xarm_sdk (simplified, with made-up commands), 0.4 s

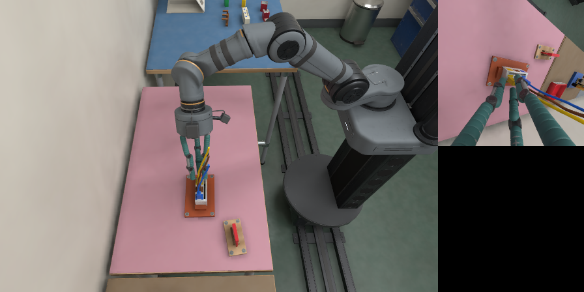R 644 273 76, -4 50 -87, -86 42 28, 25. Base. Camera 594 672 811, -1 -56 -83, -100 2 0
arm.set_servo_cartesian([643.8, 272.9, 75.7, 161.8, 24.3, -123.9])
arm.set_gripper_position(168)
base.move(0.0, 0.0, 0.0)

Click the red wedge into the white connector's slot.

arm.set_servo_cartesian([637.6, 247.3, 94.1, 163.1, 24.4, -122.4])
arm.set_gripper_position(439)
base.move(0.0, -0.1, 0.0)
